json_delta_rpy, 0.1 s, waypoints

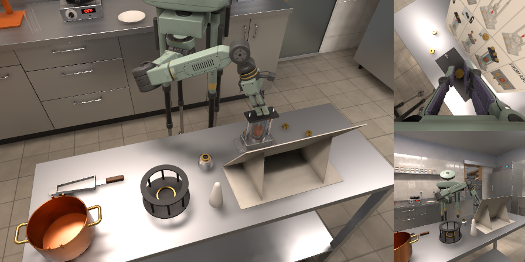R 554 416 194, 5 47 -88, 99 -12 0, 19. Base. Camera 1381 363 886, -68 -17 -72, -24 97 0

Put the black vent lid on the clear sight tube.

{"arm": {"position": {"x": 0.0, "y": 0.0, "z": -2.0}, "rotation": {"roll": 0.0, "pitch": 0.0, "yaw": -0.5}, "grip": 0.29}, "base": {"forward": -0.1, "left": 0.6, "turn_left": 0.0}}
